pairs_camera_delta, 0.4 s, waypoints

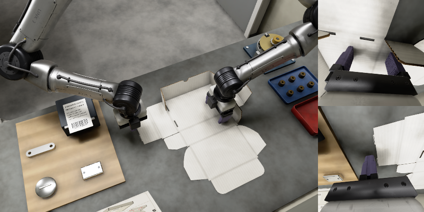R -92 64 911, -2 52 85, 91 -35 23, 0. L 216 13 996, -2 52 85, 41 78 -47, 83. Base. Camera 866, 2 -52 -85

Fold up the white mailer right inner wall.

R: position x=-5 y=+19 z=+28 rotation rx=-0.1 ry=+0.0 rz=+0.0 | L: position x=+0 y=+4 z=+8 grip=+1 | base forward=+0 left=+0 turn_left=+0.0
